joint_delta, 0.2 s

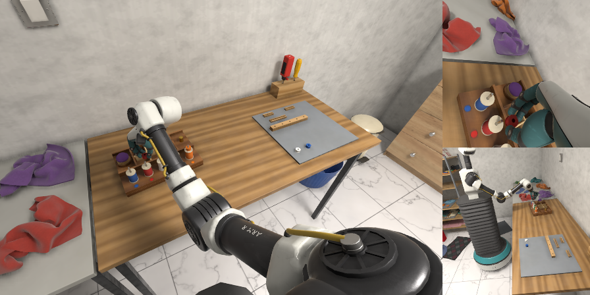R joints 44 -2 78 18 -87 -30, 632 -154 921, 1 1 -100, 82 57 1, 13, tips 15 32 125, 24 61 126, 6 60 126, -10 43 56, -22 41 51. Torso joints 348. Base. Head -37 43. Camera 77 -53 1453, 56 -44 -70, -60 -80 2

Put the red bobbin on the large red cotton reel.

R496497504497500500487t500509498i500496499m500495498r500500500l501499501 B500500500 E501500
